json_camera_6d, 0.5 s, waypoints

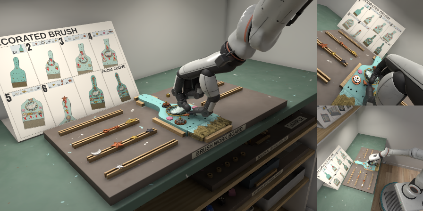R 94 22 807, -5 89 45, -72 -35 60, 1, tips 25 51 155, 25 82 157, 9 64 89, -14 61 80, -31 59 72. Base. Camera 1205, -4 -91 -41
{"arm": {"position": [0.094, 0.022, 0.807], "rotation": [-0.691, 0.291, -0.661, -0.721, -0.348, 0.600], "gripper": 0.001, "thumb": [0.025, 0.051, 0.155], "index": [0.025, 0.082, 0.157], "middle": [0.009, 0.064, 0.089], "ring": [-0.014, 0.061, 0.080], "little": [-0.031, 0.059, 0.072]}, "base": [0.000, 0.000, 0.000]}

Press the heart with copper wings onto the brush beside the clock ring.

{"arm": {"position": [0.093, 0.029, 0.810], "rotation": [-0.698, 0.290, -0.655, -0.715, -0.350, 0.606], "gripper": 0.000, "thumb": [0.026, 0.063, 0.149], "index": [0.027, 0.070, 0.151], "middle": [0.009, 0.064, 0.090], "ring": [-0.014, 0.060, 0.080], "little": [-0.031, 0.059, 0.072]}, "base": [0.000, 0.000, 0.000]}
